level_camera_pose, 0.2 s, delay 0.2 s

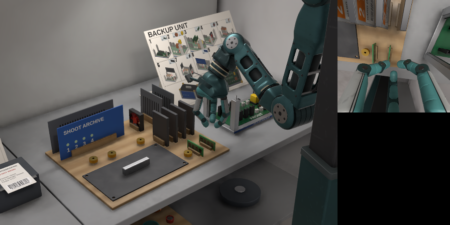R 127 722 1325, 1 100 0, 95 -1 32, 20, tips 0 -18 152, 16 9 152, -16 9 152. Base. Camera 816, 0 46 89, 100 1 0
R532681581501600500595499532020t500500500i500500500m500500500 B500500500

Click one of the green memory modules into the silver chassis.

R527681578501600500593499538021m499500500 B500500472
